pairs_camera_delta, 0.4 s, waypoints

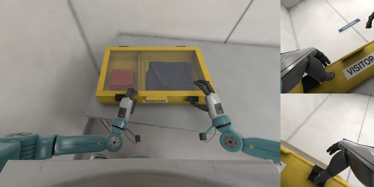R 248 0 567, -34 -38 86, 0 -91 -41, 88, tips 15 -5 125, 21 99 125, 4 98 125. L -24 18 601, 34 -40 85, 0 90 43, 31, tips 15 -24 124, 21 -70 126, 4 -71 125. Base. Head 0 58. Camera 603, 0 -53 -85

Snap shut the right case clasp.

R: position x=+0 y=-2 z=+1 grip=+1 thumb thumb_x=+0 thumb_y=+0 thumb_z=-1 index index_x=+0 index_y=+0 index_z=+0 middle middle_x=+0 middle_y=+0 middle_z=+0 | L: position x=-1 y=+4 z=+5 rotation rx=-1.5 ry=+0.2 rz=-0.1 grip=-15 thumb thumb_x=+0 thumb_y=+0 thumb_z=+0 index index_x=+0 index_y=+0 index_z=+0 middle middle_x=+1 middle_y=+15 middle_z=-5 | base forward=+0 left=+0 turn_left=+0.0
